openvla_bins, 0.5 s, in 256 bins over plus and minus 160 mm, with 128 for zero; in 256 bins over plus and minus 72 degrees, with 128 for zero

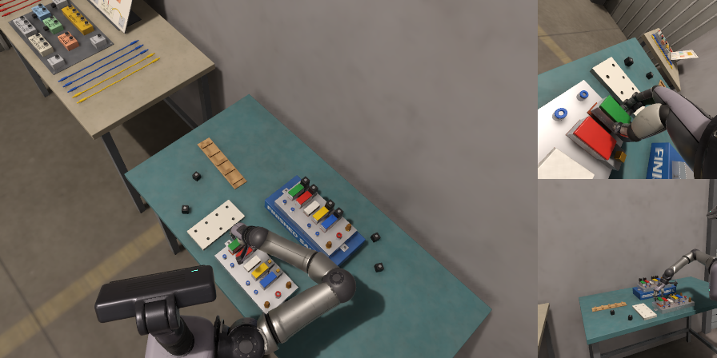R -106 217 1491, -3 51 86, -66 -66 36, 20, tips 12 22 104, 19 55 105, 4 55 105, -9 36 47. Base. Camera 2323, 4 -51 -86

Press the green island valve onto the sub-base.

128 133 136 128 128 128 15 128 128 128 128 128 128 128 128 128 128 128 128 128 128 128
